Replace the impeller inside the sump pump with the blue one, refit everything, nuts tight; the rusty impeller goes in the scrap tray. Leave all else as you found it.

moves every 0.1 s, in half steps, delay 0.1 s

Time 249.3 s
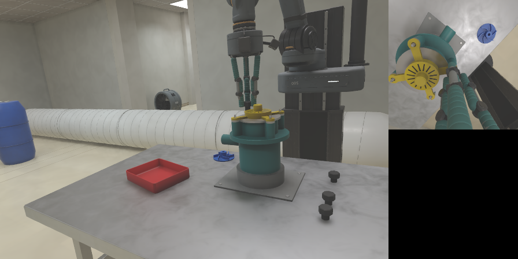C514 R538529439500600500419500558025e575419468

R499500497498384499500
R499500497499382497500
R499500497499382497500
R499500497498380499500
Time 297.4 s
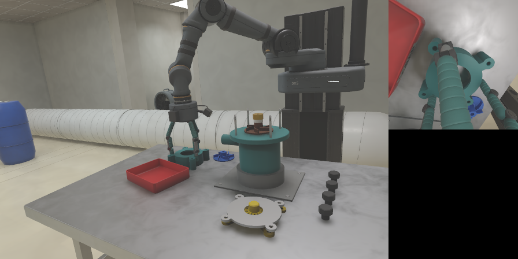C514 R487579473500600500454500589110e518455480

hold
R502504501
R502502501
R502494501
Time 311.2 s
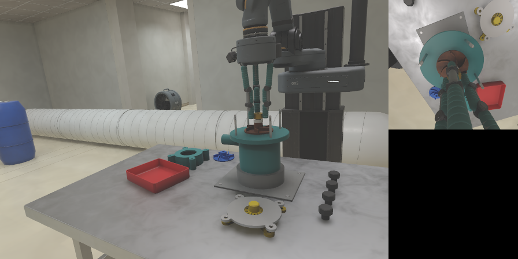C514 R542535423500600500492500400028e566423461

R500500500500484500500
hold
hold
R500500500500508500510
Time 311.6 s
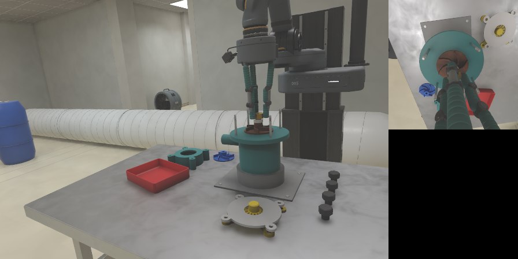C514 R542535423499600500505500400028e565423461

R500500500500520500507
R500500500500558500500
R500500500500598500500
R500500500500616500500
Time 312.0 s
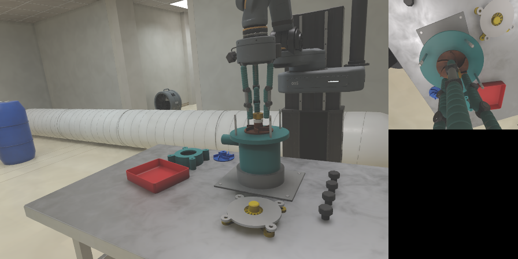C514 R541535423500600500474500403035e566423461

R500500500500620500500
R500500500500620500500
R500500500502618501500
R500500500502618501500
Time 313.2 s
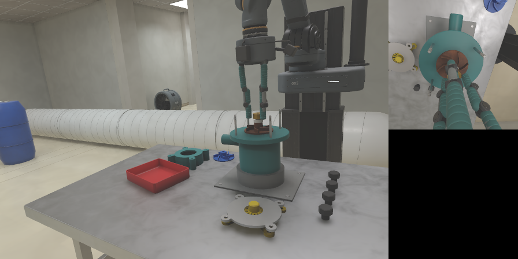C514 R542535423500600500482500598035e572423456

R500500500500618500500
R500500500502618501500
R501500498502618501500
R501500498501618503500
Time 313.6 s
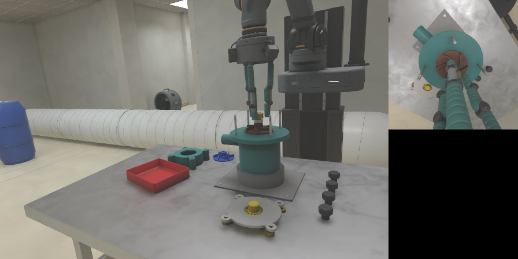C514 R541535423501600500565500576035e574424454

R500498500501618503500
R500498500502618501500
R500500500500616500500
R498502499500602500500
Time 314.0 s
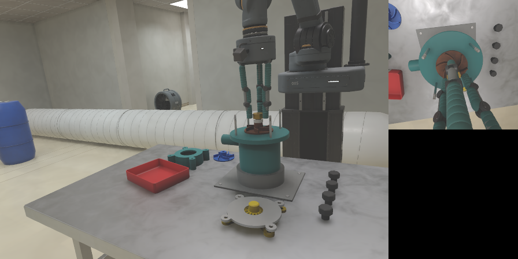C514 R542535423500600500600500496035e577425453

R500500500502578501500
R500500500502544501500
hold
hold
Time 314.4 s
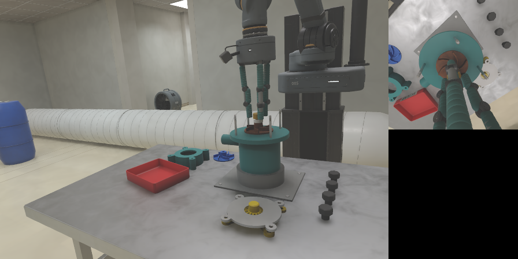C514 R541535423500600500586500450035e578425452

hold
R502500501500492500483
R502500501500480500500
R500500500500442500500
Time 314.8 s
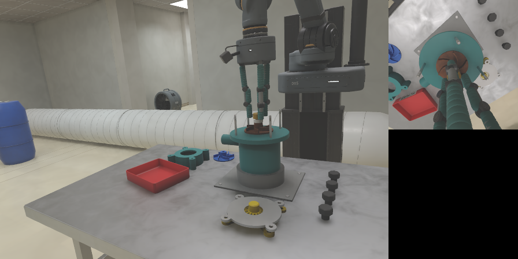C514 R542535423500600500589500454032e578425452

R501500498498402499500
R500500500498384499500
R500500500500382500500
R500500500500382500500
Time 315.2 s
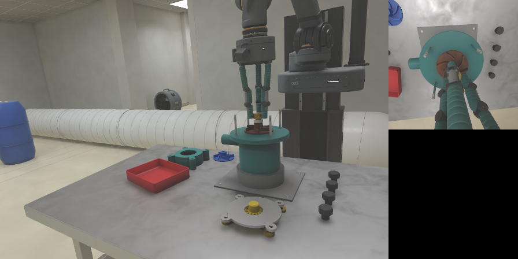C514 R541535423500600500597500524028e576425453

R501500498500382500500
R500500500498382499500
R500500500499382497500
R500498500501380498500
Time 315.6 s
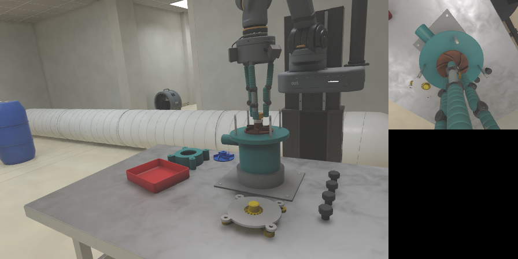C514 R541535423500600500542500591028e575424454

R500498500500382500500
R500498500499382497500
R500498500499382497500
R500498500500382500500
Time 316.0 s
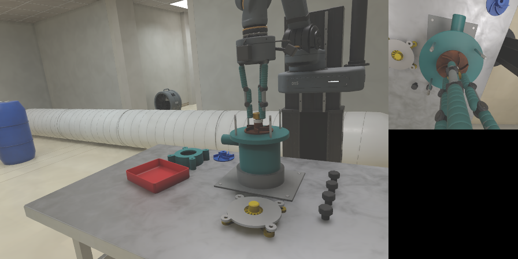C514 R541535423500600500446500584028e572423456

R500498500500380500500
R500498500499382497500
R500498500501382498500
R500498500500382500500
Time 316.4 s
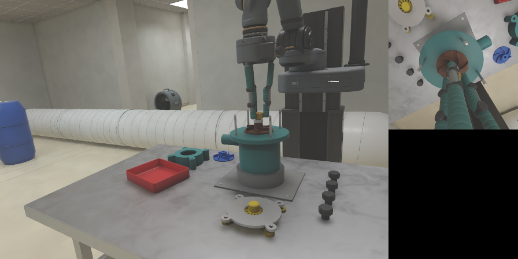C514 R541535423500600500402500520028e570423458

R500498500498382499500
R500498500501380498500
R500498500500382500500
R500498500498382499500
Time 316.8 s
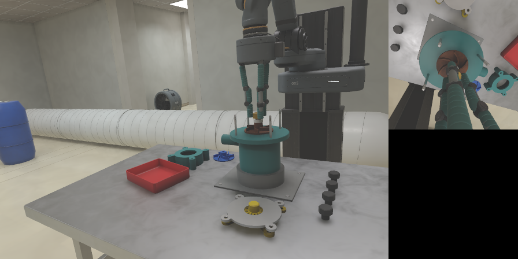C514 R541535423500600500423500436028e568423460

R500498500501384498500
R500498500500398500500
R500498500498420499500
R500498500501454498500
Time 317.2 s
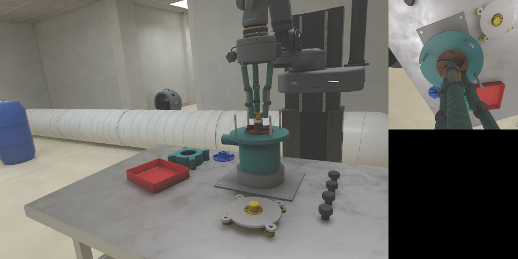C514 R542535423499600500493500400028e566423461

hold
hold
hold
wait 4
R500498500498506499510
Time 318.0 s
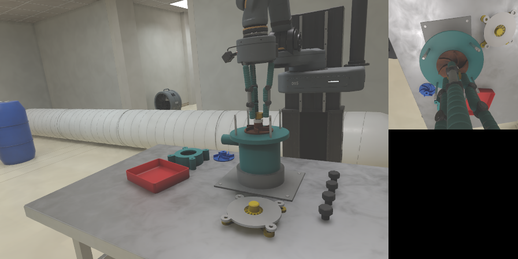C514 R542535423500600500505500400028e565423462

R500498500500520500507
R500498500501558498500
R500500500500596500500
R500500500500614500500
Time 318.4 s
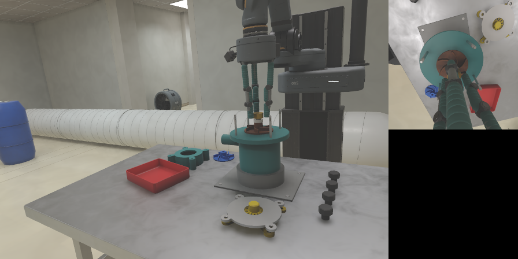C514 R542534423500600500484500401035e566423462

R502500501500620500500
R502500501500620500500
R500500500502618501500
R500500500502618501500e516500486
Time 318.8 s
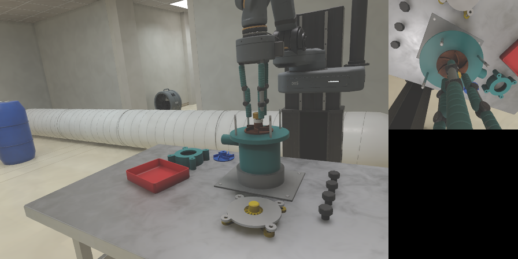C514 R541534423500600499413500450035e567423460

R500500500500618500500
R503500499500618500500
R500500500502616501500
R500500500502618501500
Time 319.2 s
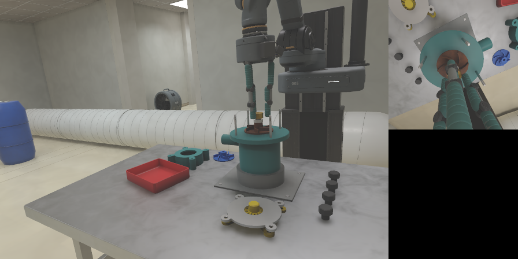C514 R542534423500600500411500546035e571423457

R500500500502618501500
R500500500502618501500
R500500500499620502500
R500500500499618502500
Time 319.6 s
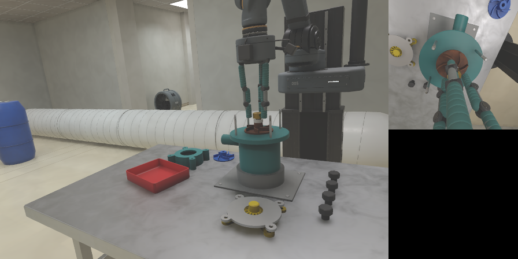C514 R542534423500600500470500595035e572423456

R500500500502616501500
R500500500502618501500
R501500498502618501500
R500498500502618501500
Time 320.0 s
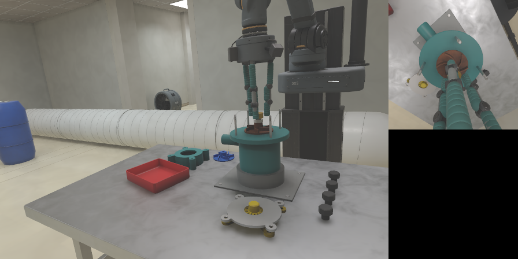C514 R541534423500600500556500583035e575424454

R500500500502620501500
R500500500499618502500
R500500500499614502500
R500500500502600501500
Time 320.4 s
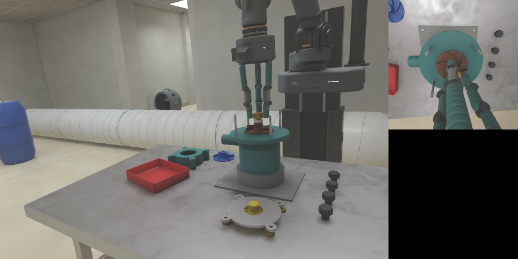C514 R541534423500600500600500508035e577425453

R500500500503578499500
R500500500500544500500
hold
hold
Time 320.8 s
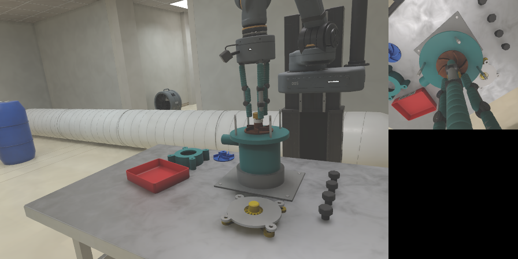C514 R541534423500600500587500451035e578425453

hold
hold
hold
R500500500
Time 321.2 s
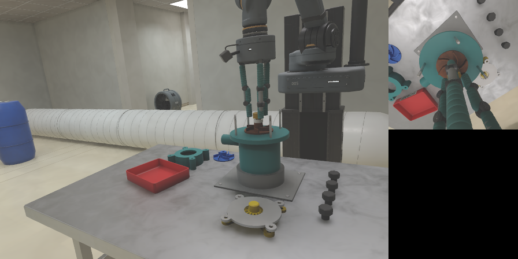C514 R542534423500600500587500451035e578425453

R500502500
hold
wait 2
R500500500500494500483
R500500500500480500500
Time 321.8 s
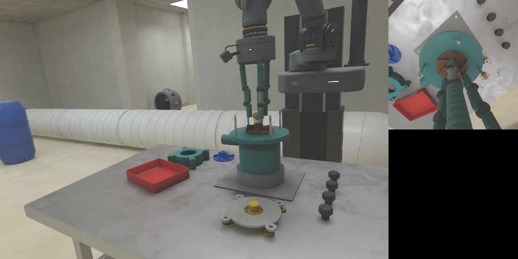C514 R542535423500600500587500451035e578425452

R500500500500442500500
R501500498500404500500
R501500498500384500500
R501500498500380500500
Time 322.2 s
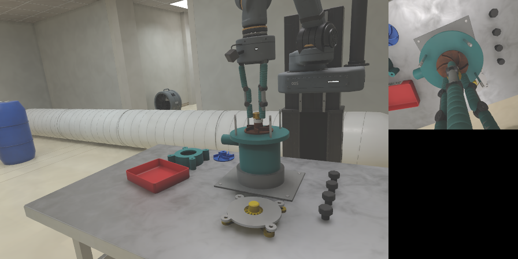C514 R541535423500600500600500491028e578425453

R500500500498382499500
R500500500499382497500
R501500498501382498500
R501500498498382499500
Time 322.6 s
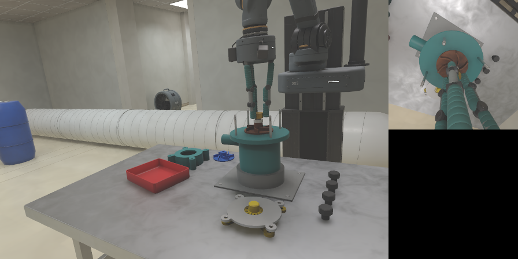C514 R541535423500600500569500573027e575424454

R501500498498382499500
R500500500500382500500
R500500500499382497500
R500498500499382497500
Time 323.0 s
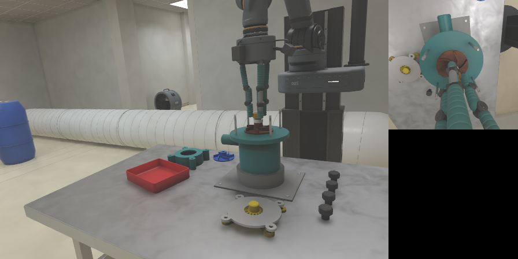C514 R541534423499600500486500599027e574423455

R500498500498382499500
R501498498501382498500
R501498498501382498500
R500498500498382499500
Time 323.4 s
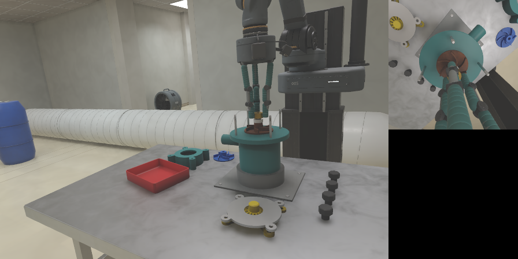C514 R541534423500600500414499550027e571423457

R500498500499382497500
R500498500501382498500
R500500500498382499500
R500500500498380499500
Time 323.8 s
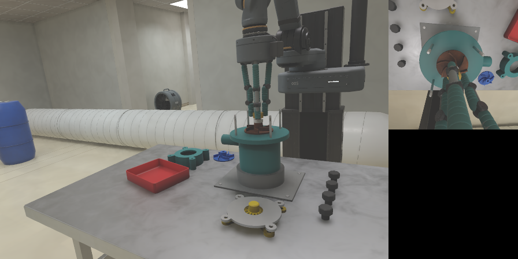C514 R541534423500600500406500465027e569423459

R500500500500380500500
R500498500500384500500
R500498500500400500500
R500500500500420500500
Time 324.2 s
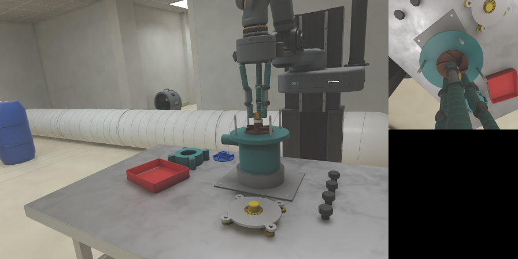C514 R542534423500600500469500405027e566423461

R500500500501454498500
R500500500501484498500
hold
hold
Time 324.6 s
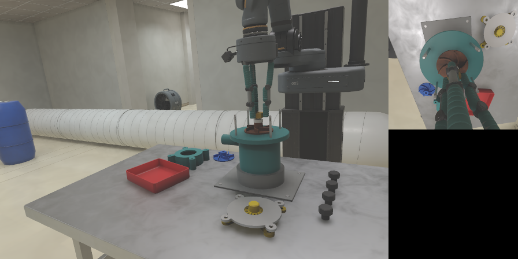C514 R542534423500600500507500400027e566423462

R500500500500508500510
R500500500500522500508
R500500500500560500500
R500500500500598500500
